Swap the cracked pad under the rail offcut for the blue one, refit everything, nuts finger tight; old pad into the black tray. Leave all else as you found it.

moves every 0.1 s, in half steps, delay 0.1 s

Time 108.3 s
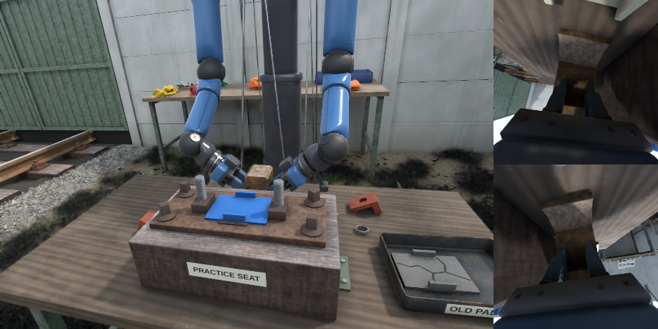C523 R500600433576562481525499597037e468521513 L508600431425563520475501403036e572521486

R505388497 L494388500
R506384499 L495384503
R503382487 L492384492
R500384469 L487386474
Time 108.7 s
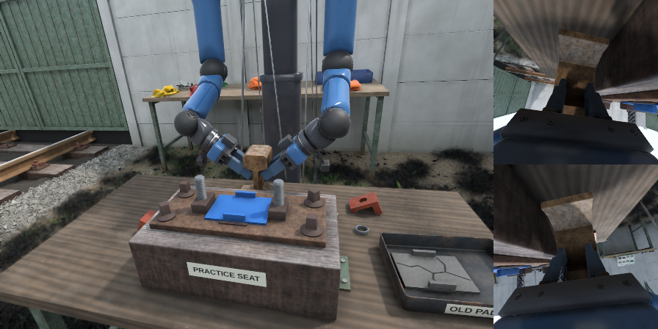C523 R499579433576562481525499597037e469521520 L508579430425562520475501403036e574521493

R494392444 L481394449
R486402423 L475402428
R483410409 L472410414
R482422406 L470422408
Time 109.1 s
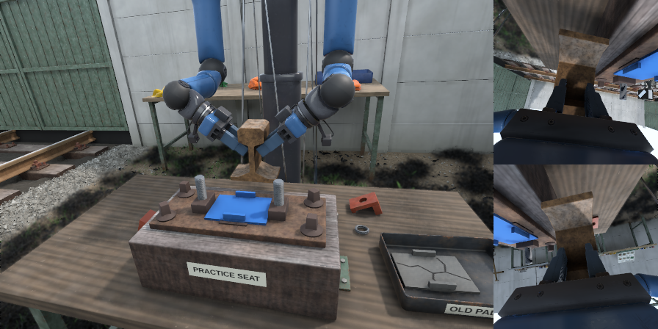C523 R495558418576562481525499597037e467520508 L504558416424562520475502403036e570520481

R481442402 L469442405
R480462398 L468462401497500503500
R480474398 L468474401
R481478402 L472480406
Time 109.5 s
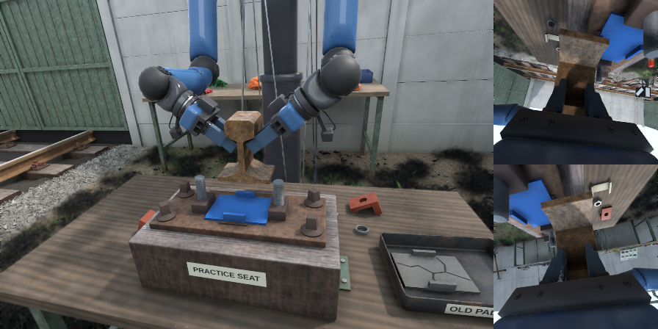C523 R490552396576562481525499597037e462515486 L498552394424562521475502403036e564515459

R487484425 L478486429
R494490452 L485490456
R501496481 L490496484
R506498499 L494498501
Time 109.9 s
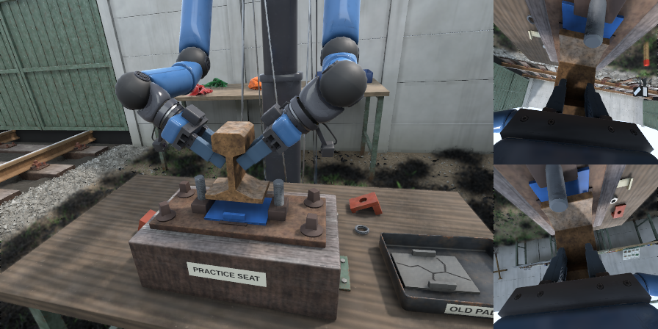C523 R487555384576562482524499597037e459509474 L495555381424562521475502403036e561510447

R508492506 L496494509
R507484502
hold
L494482501
